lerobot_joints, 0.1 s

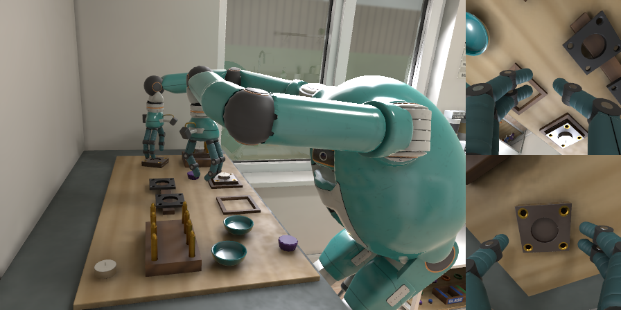R joints 115 73 -87 68 102 -84 -52, 624 -374 64, -1 -1 -100, 31 95 -1, 86, tips 0 -52 146, 12 51 147, -12 51 147. L joints 120 42 -69 97 -82 99 42, 474 14 116, -4 5 -100, 77 -64 -6, 24, tips 0 20 145, 12 -21 146, -12 -21 146. Torso joints 342. Base. Camera 527 839 407, -15 -95 -28, -99 14 5
{"right_j1.pos": 114.9, "right_j2.pos": 72.7, "right_j3.pos": -86.9, "right_j4.pos": 67.7, "right_j5.pos": 101.8, "right_j6.pos": -84.3, "right_j7.pos": -51.8, "right_grip.pos": 69, "right_thumb_x.pos": 0.0, "right_thumb_y.pos": -52.2, "right_thumb_z.pos": 145.8, "right_index_x.pos": 11.5, "right_index_y.pos": 51.2, "right_index_z.pos": 147.0, "right_middle_x.pos": -11.5, "right_middle_y.pos": 51.5, "right_middle_z.pos": 147.0, "left_j1.pos": 119.8, "left_j2.pos": 41.9, "left_j3.pos": -69.0, "left_j4.pos": 96.9, "left_j5.pos": -82.3, "left_j6.pos": 99.3, "left_j7.pos": 42.3, "left_grip.pos": 19, "left_thumb_x.pos": 0.0, "left_thumb_y.pos": 20.4, "left_thumb_z.pos": 145.1, "left_index_x.pos": 11.5, "left_index_y.pos": -20.8, "left_index_z.pos": 146.1, "left_middle_x.pos": -11.5, "left_middle_y.pos": -20.7, "left_middle_z.pos": 146.3, "t1.pos": 342.1, "forward.pos": 0.0, "left.pos": 0.0, "turn_left.pos": 0.0}

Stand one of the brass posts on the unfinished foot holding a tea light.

{"right_j1.pos": 115.0, "right_j2.pos": 72.6, "right_j3.pos": -86.9, "right_j4.pos": 67.7, "right_j5.pos": 101.8, "right_j6.pos": -84.4, "right_j7.pos": -51.8, "right_grip.pos": 69, "right_thumb_x.pos": 0.0, "right_thumb_y.pos": -52.3, "right_thumb_z.pos": 145.7, "right_index_x.pos": 11.5, "right_index_y.pos": 51.2, "right_index_z.pos": 146.9, "right_middle_x.pos": -11.5, "right_middle_y.pos": 51.3, "right_middle_z.pos": 146.9, "left_j1.pos": 118.3, "left_j2.pos": 48.6, "left_j3.pos": -68.1, "left_j4.pos": 96.5, "left_j5.pos": -80.8, "left_j6.pos": 101.2, "left_j7.pos": 39.4, "left_grip.pos": 17, "left_thumb_x.pos": 0.0, "left_thumb_y.pos": 17.8, "left_thumb_z.pos": 144.0, "left_index_x.pos": 11.5, "left_index_y.pos": -19.3, "left_index_z.pos": 146.0, "left_middle_x.pos": -11.5, "left_middle_y.pos": -19.5, "left_middle_z.pos": 145.7, "t1.pos": 342.1, "forward.pos": -0.1, "left.pos": -0.1, "turn_left.pos": 0.0}
